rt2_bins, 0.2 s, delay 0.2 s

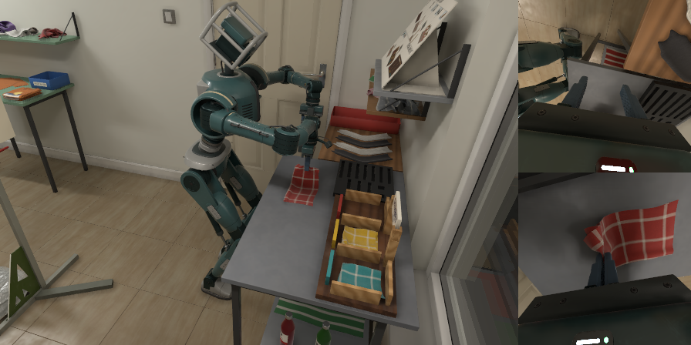R 393 -17 841, 1 -4 -100, 4 -100 4, 3. L 347 260 903, 0 -17 -99, 100 1 0, 60. Base. Camera 573 -1355 1629, -24 82 -52, 95 30 2

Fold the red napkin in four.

0 128 116 133 139 128 128 255 128 128 128 128 128 128 116 128 128 128
